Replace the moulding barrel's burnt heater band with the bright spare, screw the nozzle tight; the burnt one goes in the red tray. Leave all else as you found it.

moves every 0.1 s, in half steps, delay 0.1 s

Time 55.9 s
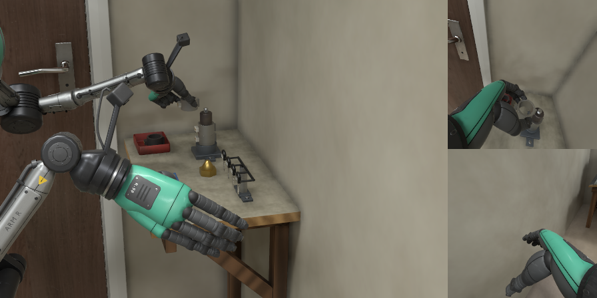C522 R493611467560558556565506424096t515488623i521606624m504606625r487607622l472604602e391641434 L474633662558569543560500420035t515478624i524428625m506428625r490458556l478459551e381625624

L545500534
L549502535
L535514525
L518526511
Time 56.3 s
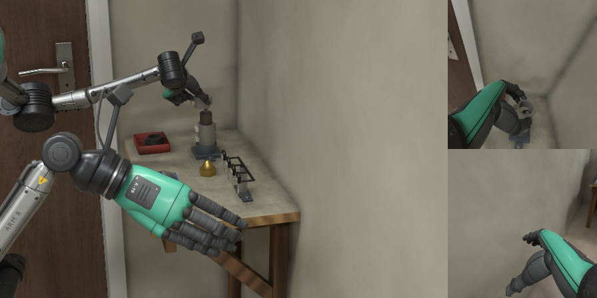C522 R494611467560558556565506424096t515488623i521606624m504606625r487607622l472604602e392641434 L483633668557570543560500420035t515478624i524428625m506428625r490458556l478459551e389623623

L503526503
L500520500
L498516500
L500514500
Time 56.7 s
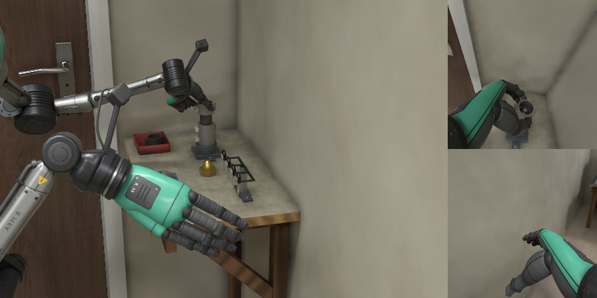C522 R493611467560557556565506424096t515488623i521606624m504606625r487607622l472604602e392641434 L484638669558569543560500420035t515478624i524428625m506428625r490458556l478459551e390624622

L500508500
hold
hold
hold
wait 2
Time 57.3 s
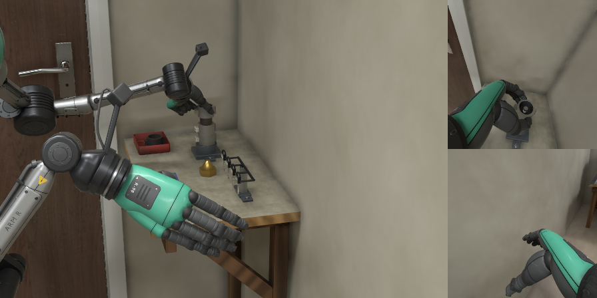C522 R493611467560558556565506424096t515488623i521606624m504606625r487607622l472604602e392641434 L484640669558569543560500420035t515478624i524427625m506428625r490458556l478459551e390625622

hold
L500496498
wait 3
L498510500
L498520500e495500503
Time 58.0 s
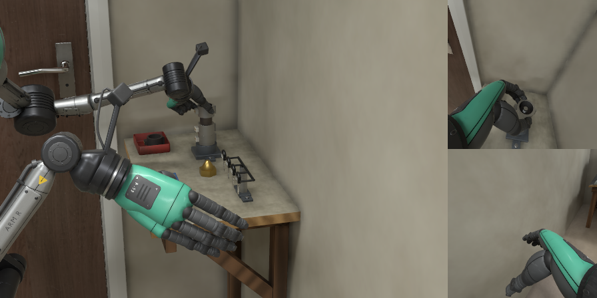C522 R493611467560558556565506424096t515488623i521606624m504606625r487607622l472604602e392641434 L484640669558569543560500420035t515478624i524427625m506428625r490458556l478459551e390625622

L498524500
L500520500
L500516498
L500512498
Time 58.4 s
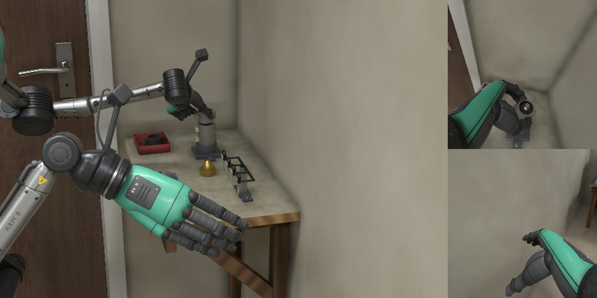C522 R493611467560558556565506424096t515488623i521606624m504606625r487607622l472604602e392641434 L484644669558569543560500420035t515478624i524427625m506428625r490458556l478459551e389625622

hold
L498504500
hold
hold
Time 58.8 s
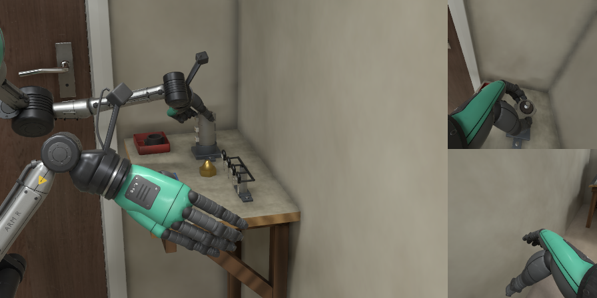C522 R493611467560557556565506424096t515488623i521606624m504606625r487607622l472604602e392641434 L484645669558569543560500420035t516478624i524427625m506428625r490458556l478459551e389626621

L500502500t501488498i499507499m500505499
L500500500t499500500i500501500m500501500
Lt500501500i500499500m500499500
L499498498t500501500i500498500m500498500
L488490491t500501500i500498500m500498500
L476482482t500502500i500498500m500498500
L463472473t500508500i499492500m500492500r500500503l500501502
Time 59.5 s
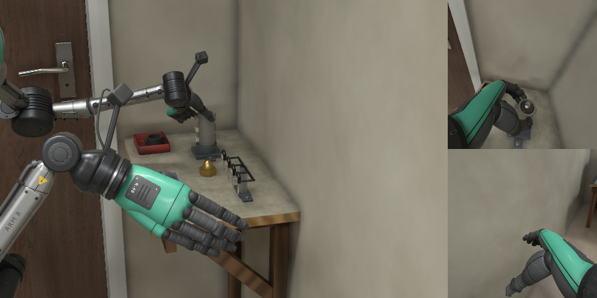C522 R494611467560558556565506424096t515488623i521606624m504606625r487607622l472604602e392641434 L484644668558569543560500420040t516480624i525424626m507426625r490458556l478459551e388626622

L459468465497504503500t499510500i499492500m500491500r500501504l501503503
L470468462493516513500r501503504l501502505
L489476460486530523500r500501505e485482521
L510488459484540533500r500500504l500500503e501476523
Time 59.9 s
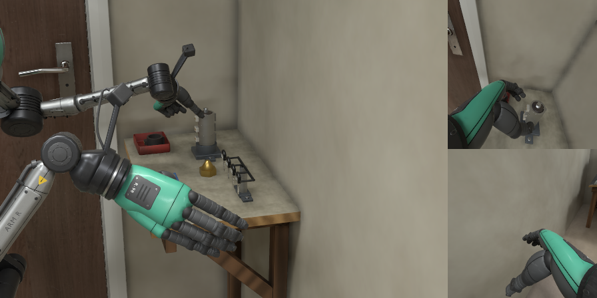C522 R493611467560557556565506424096t515488623i521606624m504606625r487607622l472604602e392641434 L477639662557572539556500417058t515489624i524416626m507417625r490459560l479461555e382626623

L522496460483548537500r500499503
L528508460484550541500r500500502l500500502
L530520460488550542500r500500502
L531536458493550544500l500500502
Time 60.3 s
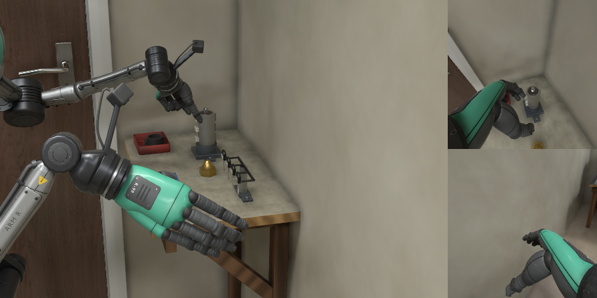C522 R493611467560557556565506424096t515488623i521606624m504606625r487607622l472604602e392641434 L479639652545588513528500404060t515490624i524416626m507416625r490459564l478461558e383621627

L531550458495552544500
L529560458500550543500
L529562458503546540500
L523554464505538530500
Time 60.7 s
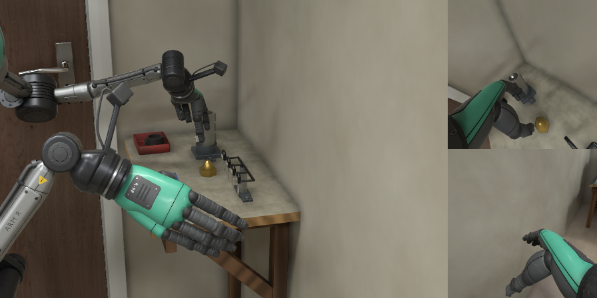C522 R493611467560558556565506424096t515488623i521606624m504606625r487607622l472604602e392641434 L485648643517599499493500400060t515490624i524416626m507416625r490459566l478461560e391619626

L516538475505526522500
L507520487503514511500
hold
hold
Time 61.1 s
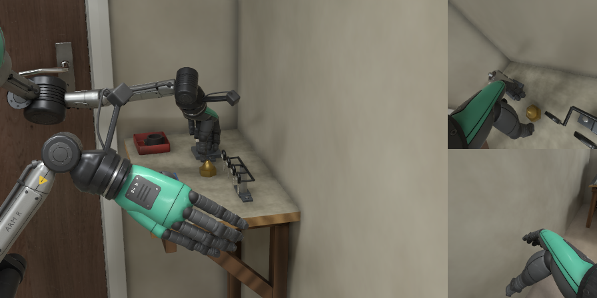C522 R494611467560558556565506424096t515488623i521606624m504606625r487607622l472604602e392641434 L488657638499600500473500404060t515490624i524416626m507416625r490459566l478461560e396619624

hold
L500512500t500498500i500502500m500502500
L500526500500502500500t500494500l501500499
L498538501t500498500i500501500l501500500
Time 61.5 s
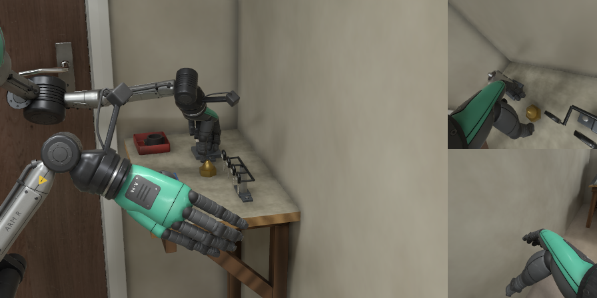C522 R493611467560557556565506424096t515488623i521606624m504606625r487607622l472604602e392641434 L487658638500600501472500404059t515490624i524416626m507416625r490459566l478461560e396620624

L498540501t500494500i500503500m500503500l500500499
L498538500t500501500i500501500m499500500l500500501
L500532498t500502500l500500501
L500518500i500499500m500499500l501500500
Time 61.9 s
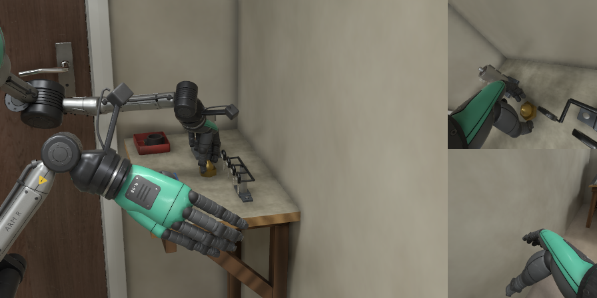C522 R493611467560558556565506424096t515488623i521606624m504606625r487607622l472604602e392641434 L487666638499600500471500404051t515485624i524419626m506419625r490459566l479461559e395622622

Le497496505
hold
L500498500
Lt500497500i500503500m500503500
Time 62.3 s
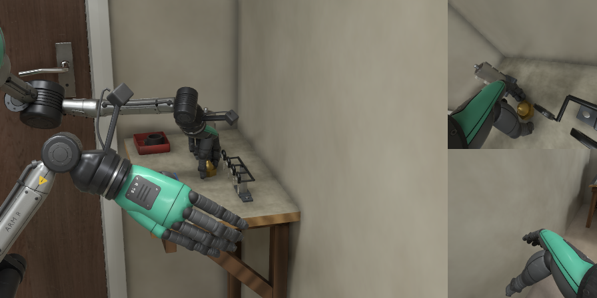C522 R493611467560558556565506424096t515488623i521606624m504606625r487607622l472604602e392641434 L487668638500600501472500404055t515488624i524418626m506418625r490459566l479461560e395622623

Lt500491500i500508500m500508500
Lt500488500i500512500m500512500
Lt500489500i500511500m500511500
Lt501491499i500505499m500504499r500500499l500500499
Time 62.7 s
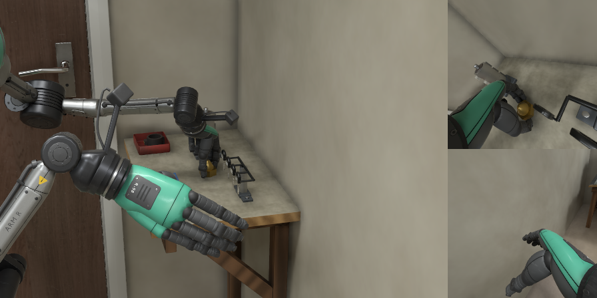C522 R493611467560557556565506424096t515488623i521606624m504606625r487607622l472604602e392641434 L487668638500600500472500404040t515481624i524426626m506426625r490459566l479461560e395622623

Lt502480494i499509497m500508496r500500497l500500498
Lt504466488i498516495m499514494l500500497
Lt504465487i498518495m499516494r500500497
L500496500t504464485i498521494m499519493r500500497l501500497
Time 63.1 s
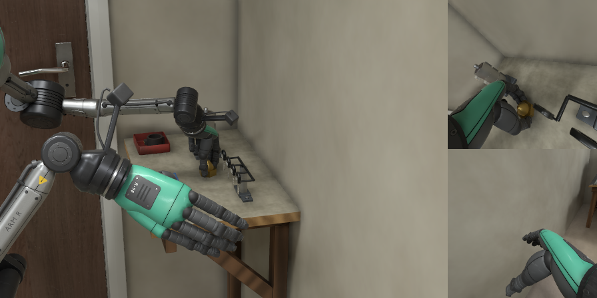C522 R493611467560558556565506424096t515488623i521606624m504606625r487607622l472604602e392641434 L487668638500600500471500404033t515476624i524429625m506429625r490460563l479461558e395622623

L500480500r500500497
L500460502t503465486r500500497l501499498
L498434510t503467488i497519495m499517494r500500497l500500498
L493414519t503470489i498517495m499516495l500500498
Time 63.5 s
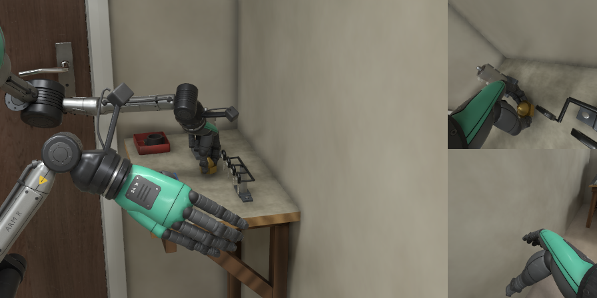C522 R494611467560558556565506424096t515488623i521606624m504606625r487607622l472604602e392641434 L487666638500600500471500404032t515476624i524429625m506429625r490460560l479461555e395621623

L488404532t503472491i498516496m500514496r500499498l500499498
L486406542t502475492i499515496m500513496
L483410553t502477493i498513497m500512496r499499499l500499499
L480416563500502500500t502479494i498512497m499511496r499499499l500499499e486458534
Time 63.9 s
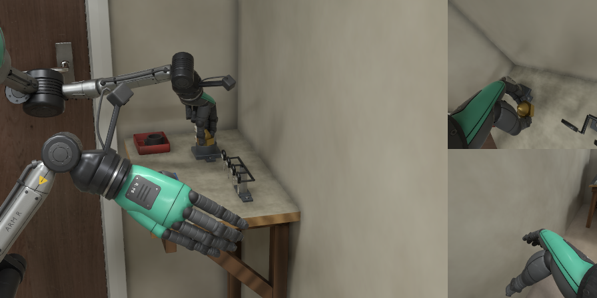C522 R493611467560557556565506424096t515488623i521606624m504606625r487607622l472604602e392641434 L485647644500600501471500404033t515476624i524429625m507429625r490459557l479460552e394615628

L475432576
L474452582r500499499l500499499
L477476570t502477493i499513497m500512496r500499499
L483488552t502474492i499514497m500513496
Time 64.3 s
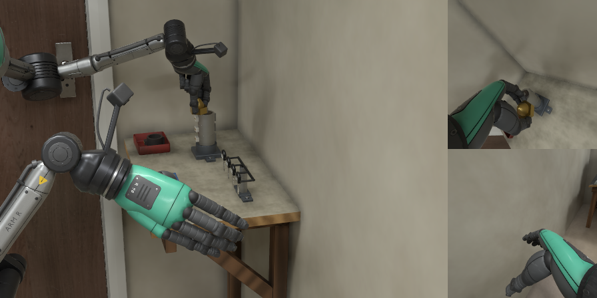C522 R493611467560557556565506424096t515488623i521606624m504606625r487607622l472604602e392641434 L481634657500600501471500404033t515477624i523429625m506429625r490458557l478459551e391608634

L491496527t502472491i499515496
Lm499514495r500499500
Lt502473491
Lm499513495
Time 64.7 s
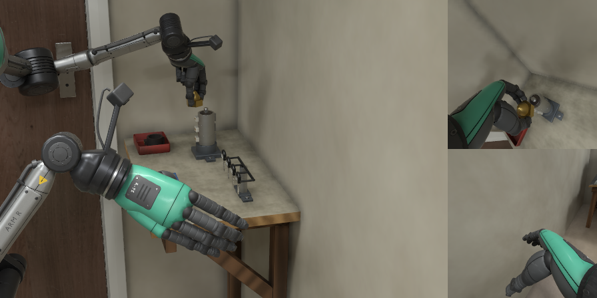C522 R493611467560558556565506424096t515488623i521606624m504606625r487607622l472604602e392641434 L479632666500600500471500404033t515476624i524429625m506429625r490457556l478458551e389606636

L502498500t503474492
L516498510
L530500520
L534508523
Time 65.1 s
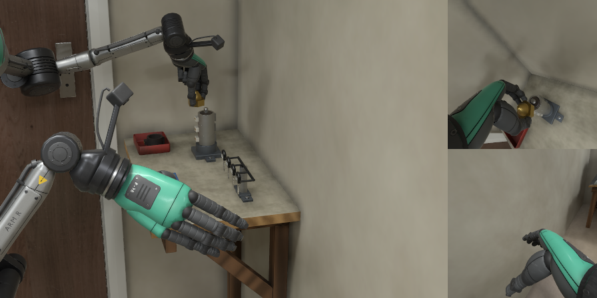C522 R493611467560557556565506424096t515488623i521606624m504606625r487607622l472604602e392641434 L481632667500600500471500404033t515477624i524430625m506429625r490457556l478458551e390606635

L529514517i498513497m500512496
L516516510
L505514503
L498514500t502475492
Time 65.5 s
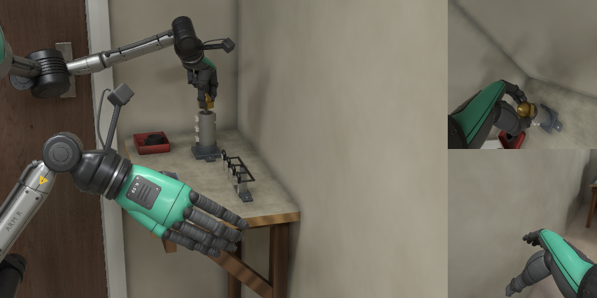C522 R494611467560558556565506424096t515488623i521606624m504606625r487607622l472604602e392641434 L486635670500600500471500404033t515477624i524429625m506429625r490457556l478458551e396606633

L498512500
L500510498t502476493
hold
hold
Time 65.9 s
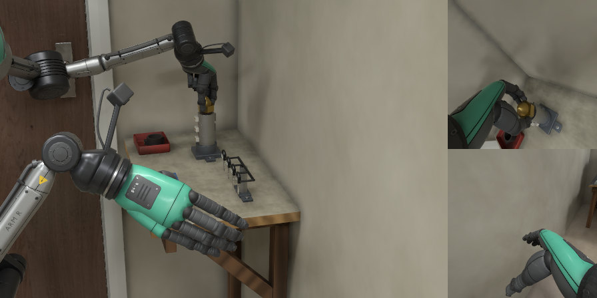C522 R493611467560558556565506424096t515488623i521606624m504606625r487607622l472604602e392641434 L486638671500600501471501404033t515476624i524429626m507429625r490457556l478458551e395607632

L498502500500538500500
L498502500500578500500
L498502500500598500500
L498502500500600500500
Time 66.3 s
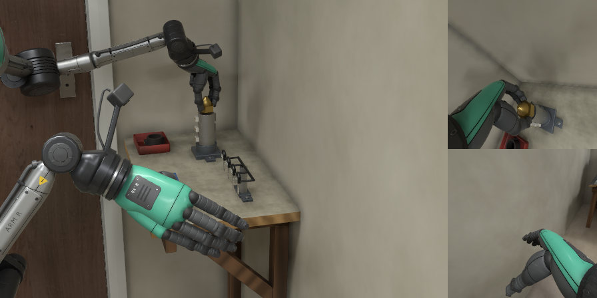C522 R493611467560557556565506424096t515488623i521606624m504606625r487607622l472604602e392641434 L486638670500600501441501420033t515476624i523429626m507429625r490457556l478458551e390606635

L498502500500600500500t502475492i499514496
L498502500500594500500
L498500500498562500500
L498500500499526498500t502473491i498515496m499514495
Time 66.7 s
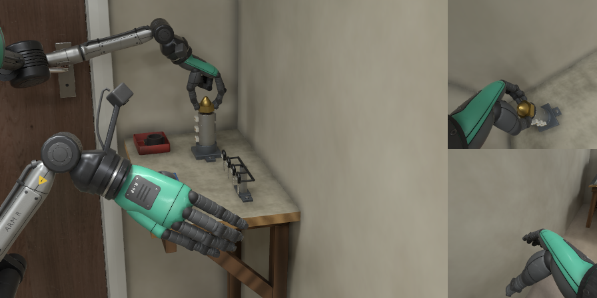C522 R493611467560557556565506424096t515488623i521606624m504606625r487607622l472604602e392641434 L486638670500600501404500473033t515476624i524429625m507429625r490457556l478458551e383602639

hold
Lt502472491
L500502500t502479494i499512497m500511497
L502500500500500502500t501493498i500504499m500504499
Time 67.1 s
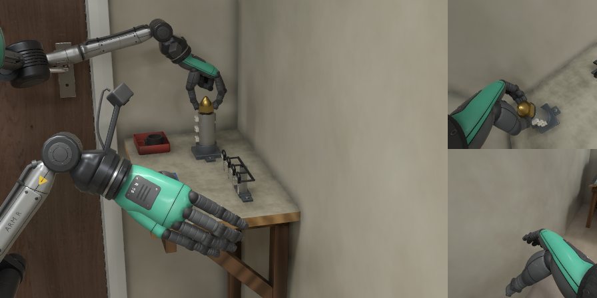C522 R493611467560557556565506424096t515488623i521606624m504606625r487607622l472604602e392641434 L486638670501600500403501478033t515476624i523429625m506429625r490457556l478458551e383602639

L506500501t500501500i500499500m500499500
L509500504t500501500i500499500m500499500
L510500509500498500500t500501500i500498500m500498500
L512500519500484500500i500497500m500497500
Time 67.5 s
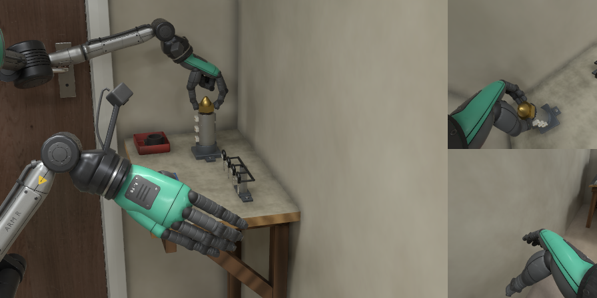C522 R493611467560557556565506424096t515488623i521606624m504606625r487607622l472604602e392641434 L486638671500600500403500477038t516481624i524428625m506428625r490457556l478458551e385602638

L514500528500468500500t499502500i500494500m500494500r500501501l500501501
L518500535500460498500t498503499i500493500m500493500r500500503
L524500537500458498500r500502506l500501504
L529500534502458499500r500501504l500501503
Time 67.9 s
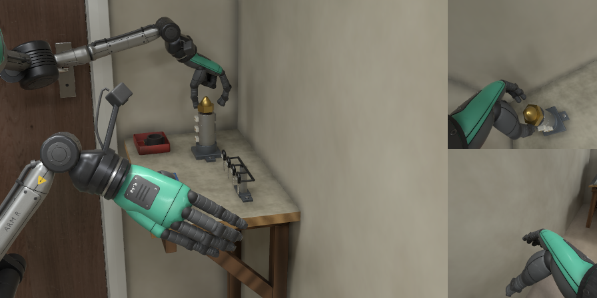C522 R493611467560557556565506424096t515488623i521606624m504606625r487607622l472604602e392641434 L489638676500600500410500457057t514493624i524421625m506421625r490457558l478459552e389603637

L532500522502458500500t501492500r500503504l501501506
L532498506500458498500t505491501r500502503l501501504
L527498490500458498500t508491501r500501504l501501504
L516500477500456500500t512494501r500500502l500500502
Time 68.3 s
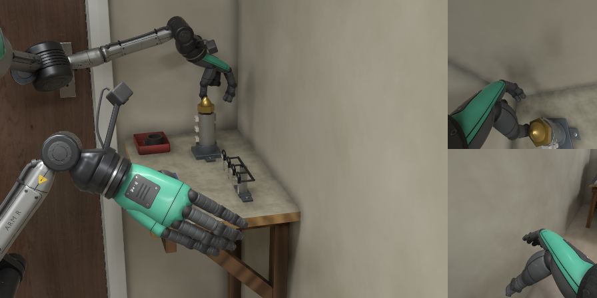C522 R493611467560558556565506424096t515488623i521606624m504606625r487607622l472604602e392641434 L494638681500600500425500433051t506485623i524420625m506420625r490461564l479461558e397603634

L506502468502458500500t513500501
L492502467502468500500t511507502r500499501
L480502471500482500500t506511502
L472502481500492500500t501511501
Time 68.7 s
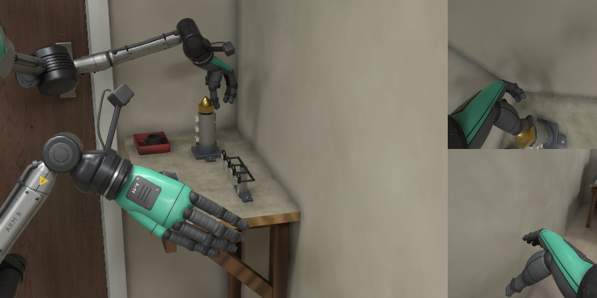C522 R494611467560558556565506424096t515488623i521606624m504606625r487607622l472604602e392641434 L495638675500600500444500417043t521478624i524420625m506420625r490460566l478461559e400604632

L467502492t497511501
L466500504t495509500e463494518
L468500515t494507500e467490519
L475500527t492502500
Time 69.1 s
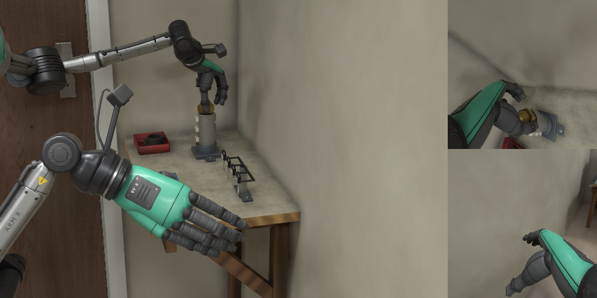C522 R493611467560557556565506424096t515488623i521606624m504606625r487607622l472604602e392641434 L489638674500600500445500416057t524491625i524420625m506420625r490460566l478461559e394605634

L486500534t491498500
L499498537t490493500
L512498536t492489499
L524498527t497487499
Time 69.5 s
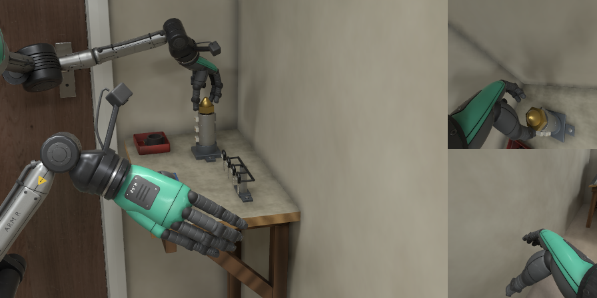C522 R493611467560557556565506424096t515488623i521606624m504606625r487607622l472604602e392642434 L486638680500600500445500416063t512497624i524420625m506420625r490460566l478461559e391604636

L532498514t501487500
L535498500t505489500
L536498488t508492501
L530500477t510496501
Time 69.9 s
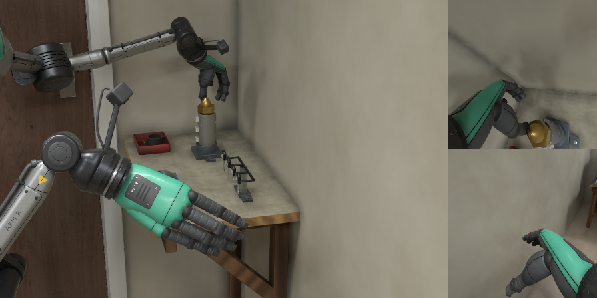C522 R493611467560557556565506424096t515488623i521606624m504606625r487607622l472604602e392642434 L491638683500600500445500416047t507482623i524420625m506420625r490460566l478461559e398603634

L520502468t511502501
L505502464t509507501
L493502463t507511502
L480502472t502514502
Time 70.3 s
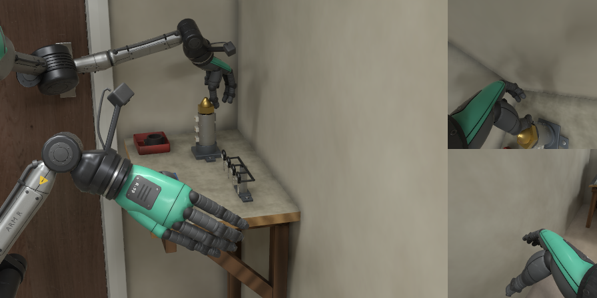C522 R494611467560558556565506424096t515488623i521606624m504606625r487607622l472604602e392642434 L495638678500600500445500416039t517474623i524420625m506420625r490460566l478461559e400604632

L471500483t498515501
L466500498t495513500
L467500510t493510500
L472500522t492505500
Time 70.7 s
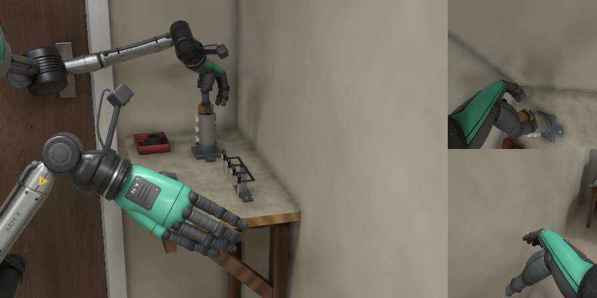C522 R494611467560557556565506424096t515488623i521606624m504606625r487607622l472604602e392642434 L489639673500600500446500416056t523491624i524420625m506420625r490460566l478461559e394605634

L480498530t491499500
L491498535t491495500
L504498536t493491500
L518498529t497489500
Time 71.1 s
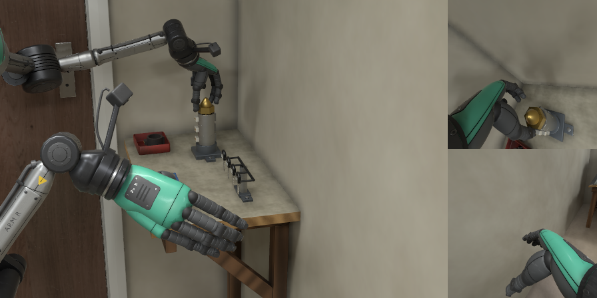C522 R493611467560557556565506424096t515488623i521606624m504606625r487607622l472604602e392642434 L486639679500600500445500416062t512497624i524420625m506420625r490460566l478461559e391604636

L528500519t501488500
L534500506t504489500
L536500494t507490500
L533500481t509494500
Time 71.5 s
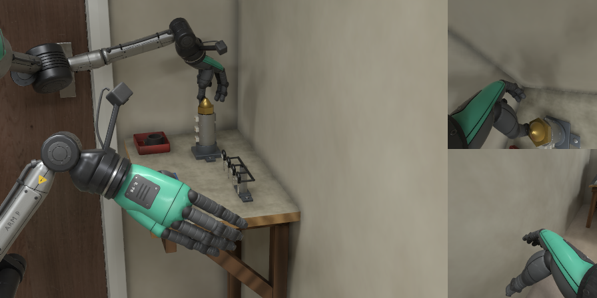C522 R493611467560557556565506424096t515488623i521606624m504606625r487607622l472604602e392642434 L490639683500600500445500416050t506485623i524420625m506420625r490460566l478461559e397604634

L526500471t510499501
L510502465t510505501
L499502463t508509502
L485502468t505512501
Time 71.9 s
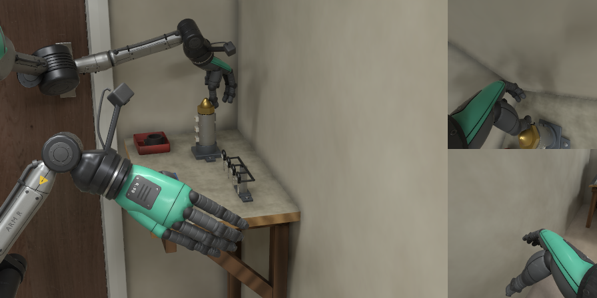C522 R494611467560558556565506424096t515488623i521606624m504606625r487607622l472604602e392642434 L495639678500600500445500416041t517476623i524420625m506420625r490460566l478461559e401604632

L475502475t500513501
L466502488t497512501
L465502502t494510501e460494519
L468500515t492507500
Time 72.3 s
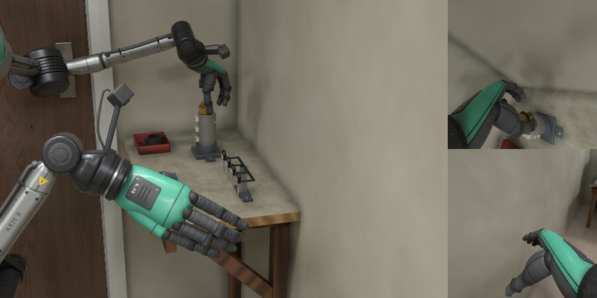C522 R494611467560557556565506424096t515488623i521606624m504606625r487607622l472604602e392642434 L491639673500600500445501416053t523488625i524420625m506420625r490460566l478461559e395606633

L471500528t491502500
L467500543500496500500t490498500
L463500551500488500500t489493500
L466498523500476500500t488488500
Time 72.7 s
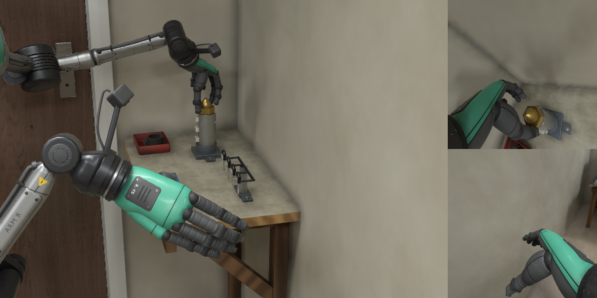C522 R494611466560557556565506424096t515488623i521606624m504606625r487607622l472604602e392641434 L484639679500600501448501415062t517497625i524420625m506420625r490460566l478461559e390604636

L477500478500466500500t497492499
L493500453500460502500t502496500
L510498451500458502500
L526498459500458502500
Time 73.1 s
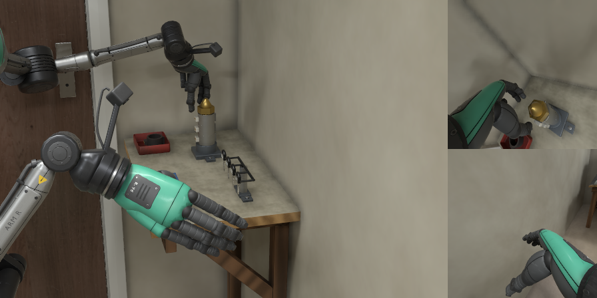C522 R493611467560557556565506424096t515488623i521606624m504606625r487607622l472604602e392641434 L481639675500600500469500405052t513487624i524420625m506420625r490460566l478461559e389605636

L531500473500462500500
L522500485500476500500t501500500
L510500494
hold
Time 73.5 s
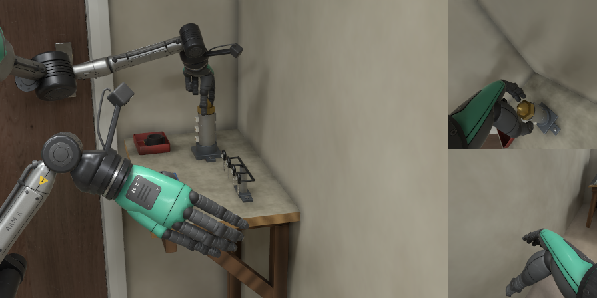C522 R494611467560558556565506424096t515488623i521606624m504606625r487607622l472604602e392641434 L486639671500600500491500400052t515487624i524420625m506420625r490460566l478461559e400607631

hold
Lt500497500i500503500m500502500
Lt500492500i500508500m500508500
Lt500488500i500512500m500512500
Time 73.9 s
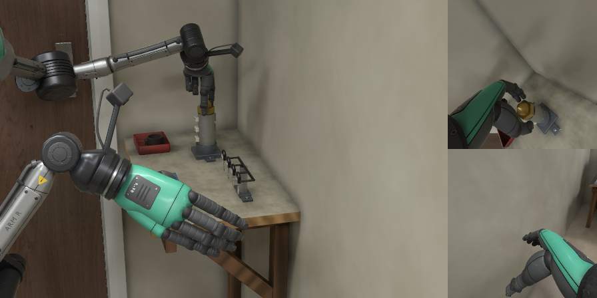C522 R493611467560557556565506424096t515488623i521606624m504606625r487607622l472604602e392641434 L486639670500600500491500400049t515485624i524422625m506421625r490460566l478461559e400607630

Lt500489500i500512500m500512500
Lt500499500i500501500m500500499
Lt501486496i499507498m500505497r500500498l501500498
Lt503471490i498514496m499512495r500500497
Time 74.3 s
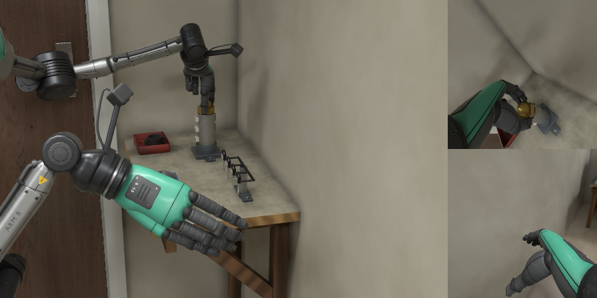C522 R493611467560558556565506424096t515488623i521606624m504606625r487607622l472604602e392641434 L486639671500600500491500400036t515479625i524428626m506428625r490460566l478461559e400607630

Lt504465486i498518494m499516494r500500497l501500497
Li498519494r500500497
L500498500500506500500t504464486i497522494m499519494r500500497l500500498
L500498500500514500500m499519493r500500497l500500498
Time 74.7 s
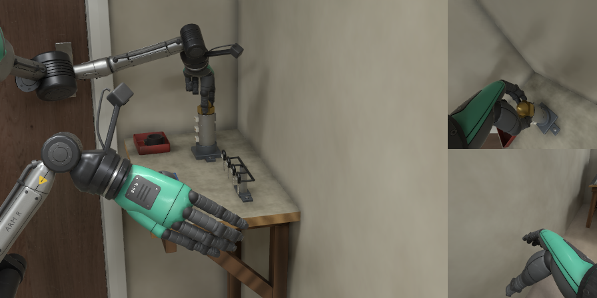C522 R493611467560558556565506424096t515488623i521606624m504606625r487607622l472604602e392641434 L486639670500600500490500400032t515475624i524428625m506429624r490460562l479461556e400607630

L498498500500524500500r500500497l500500498
L499498498500534500500
L499498498500540500500t501464485m501517493r500499497l500499498
L500498498500542500500
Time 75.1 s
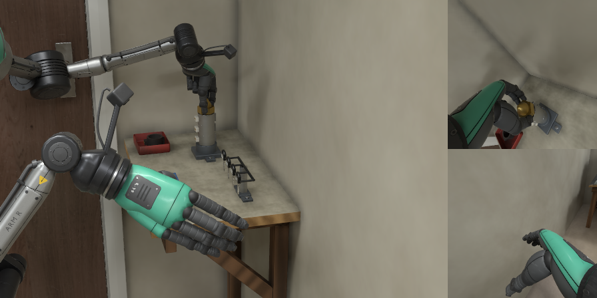C522 R493611467560558556565506424096t515488623i521606624m504606625r487607622l472604602e392641434 L485639671500600500472500404032t519476624i523427626m505431625r490460559l479460554e396607632

L500498498500542500500t497464485i499523493m501516494l500499498
L500498498500542500500t496464486r499499499
L500498498500542500500
L500498498500540498500t494465486r500499499l500499499e471484516
